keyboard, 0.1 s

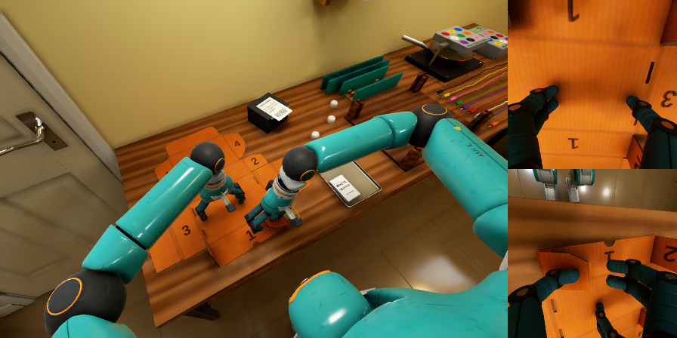R 21 598 239, -29 94 -17, -80 -34 -49, 34, tips 0 -26 130, 12 26 130, -12 26 130. L -102 612 296, 0 100 0, -85 0 -53, 99, tips 0 59 146, 12 -56 146, -12 -58 147. Base. Camera 631, -1 82 58, 100 1 0

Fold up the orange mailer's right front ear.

R> d3 r4 w2 i1 l1 x6 thumb 0 2 0 index 0 -1 0 middle 0 -1 0 L> x2
